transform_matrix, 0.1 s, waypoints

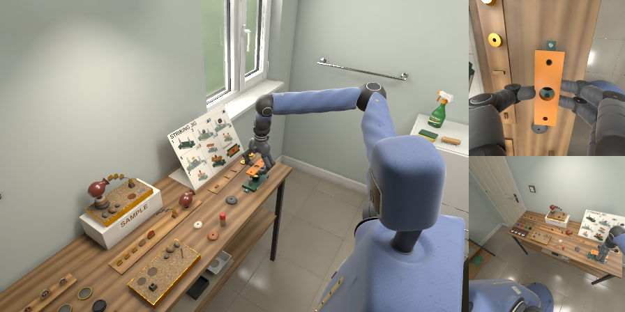R 680 -524 88, 7 0 -100, -100 2 -7, 36, tips 0 -29 158, 15 29 160, -15 29 160. Base. Camera 120 515 995, 45 -68 -58, -83 -55 0
matrix: -0.023 -0.998 0.067 0.680 -1.000 0.023 -0.001 -0.524 -0.001 -0.067 -0.998 0.088; gripper: 0.036; thumb: 0.000 -0.029 0.158; index: 0.015 0.029 0.160; middle: -0.015 0.029 0.160
base: 0.000 0.000 0.000

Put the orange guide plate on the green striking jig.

matrix: -0.023 -0.998 0.058 0.681 -1.000 0.022 -0.003 -0.524 0.002 -0.058 -0.998 0.087; gripper: 0.022; thumb: 0.000 -0.016 0.153; index: 0.015 0.017 0.156; middle: -0.015 0.017 0.156
